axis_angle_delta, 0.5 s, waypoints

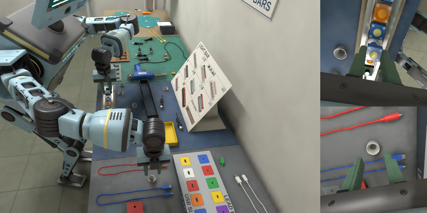R 645 -458 67, 0 -1 -100, 96 27 0, 36. L 341 -12 63, 0 1 -100, -96 -27 0, 25. Base. Camera 692 -895 770, -6 75 -66, 99 11 4

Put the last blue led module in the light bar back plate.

right position: -0.1 0.0 -5.0
left position: 0.1 -0.1 -2.7; rotation: -0.69 -0.72 0.09 0.1; gripper: 2.0
